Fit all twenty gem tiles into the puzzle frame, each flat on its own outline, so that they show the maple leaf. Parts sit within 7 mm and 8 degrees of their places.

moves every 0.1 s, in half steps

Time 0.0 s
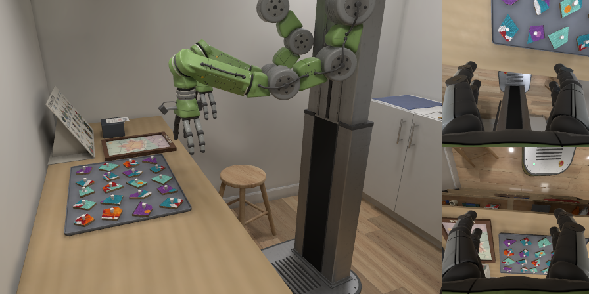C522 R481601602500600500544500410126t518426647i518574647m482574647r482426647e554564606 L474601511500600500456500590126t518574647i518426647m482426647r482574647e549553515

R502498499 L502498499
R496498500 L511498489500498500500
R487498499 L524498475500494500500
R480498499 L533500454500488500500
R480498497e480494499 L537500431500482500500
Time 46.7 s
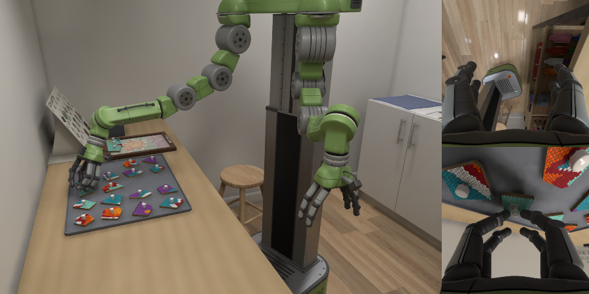C522 R376642514469583454583500445013t518486646i518515646m482514647r482486647e462579582 L573628444500600500406500466126t518574647i518426647m482426647r482574647e577586518

Rt500502500i500498500m500499500r500501500
R501500502t500503499i500495498m500495498r500506498
Rt500504498i500493497m500494497r500507497
Ri500493498m500494498
R503494501
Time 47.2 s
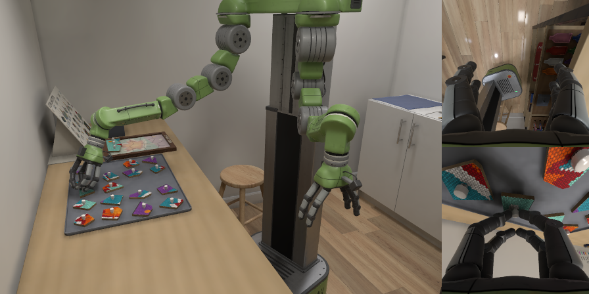C522 R376643514469583454583500445008t518488646i518513646m482508644r482493645e461579581 L573628444500600500406500466126t518574647i518426647m482426647r482574647e577586518

R503490501t500504499
R501480502
R501470502
R501462502
R503462501
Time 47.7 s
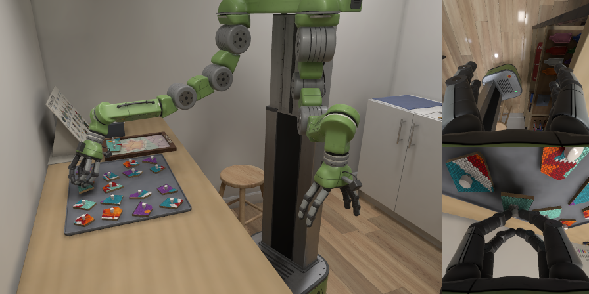C522 R376637514469583453583500445008t518488646i518512646m482507645r482493644e462578582 L573628444500600500406500466126t518574647i518426647m482426647r482574647e577586518

R501474502
hold
R501498502
hold
R501496504500502500500
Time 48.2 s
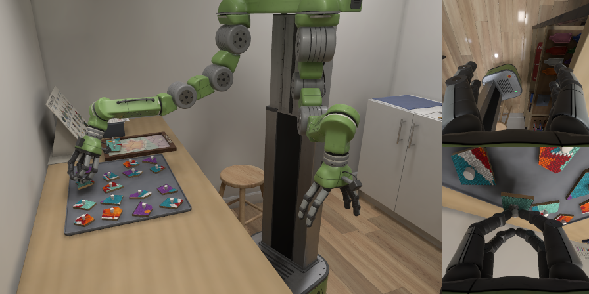C522 R376634514469583454583500444008t518488646i518512646m482507645r482493644e462577582 L573628444500600500406500466126t518574647i518426647m482426647r482574647e577586518

R502488516500512500500
R501480530500522500500
R502480549500534500500
R503484566500542500500
R501490584500550500500
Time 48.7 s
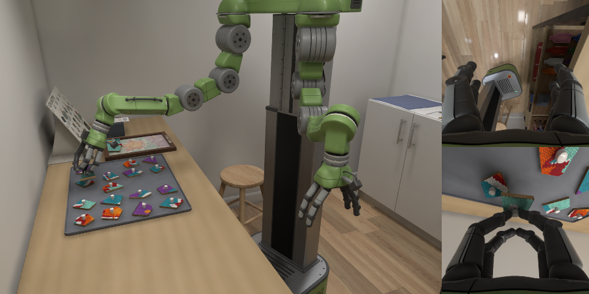C522 R376630526458583464565500424008t518488646i518512646m482507645r482493644e468581586 L573628444500600500406500466126t518574647i518426647m482426647r482574647e577586518

R501492594500558500500
R502494601500562500500
R501496603500564500500
R501498605502564499500
R501500605502564499500
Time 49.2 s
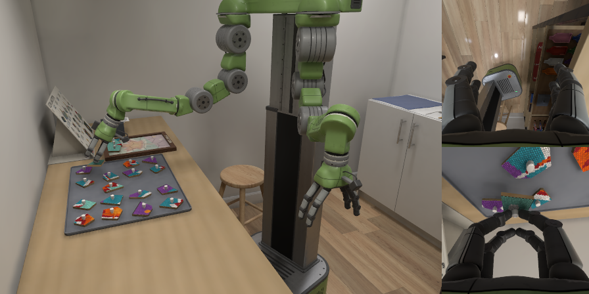C522 R375629553445583491515499401008t518488646i518512646m482507645r482493644e478585593 L573628444500600500406500466126t518574647i518426647m482426647r482574647e577586518

R501500605503564501500
R502500607501564502500
R504500606500564500500
R504500606502564499500
R503502604502564499500
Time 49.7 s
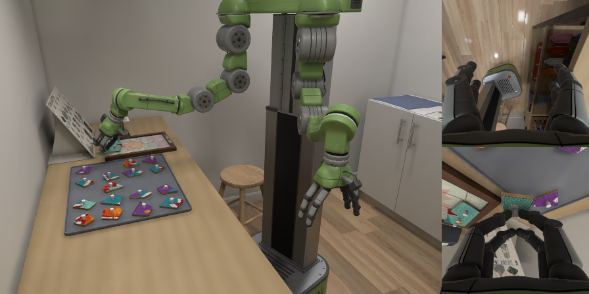C522 R376629581449583523459500409008t518488646i518512646m482507645r482493644e479585597 L573628444500600500406500466126t518574647i518426647m482426647r482574647e577586518

R505504604500564500500
R505506597500560500500
R504510589502556499500
R504514574502548499500
R505520556500538500500
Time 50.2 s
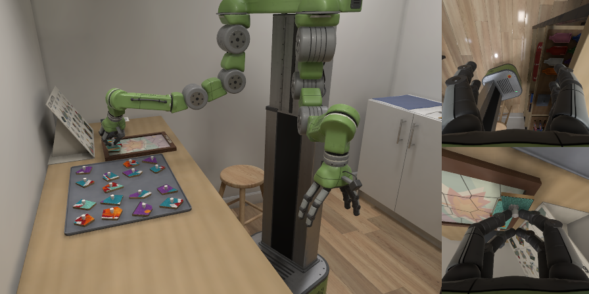C522 R377632603465583543423500437008t518488646i518512646m482507645r482493644e473583599 L573628444500600500406500466126t518574647i518426647m482426647r482574647e577586518

R503524533500524500500
R503526514500512500500
R501516504
hold
R502500499
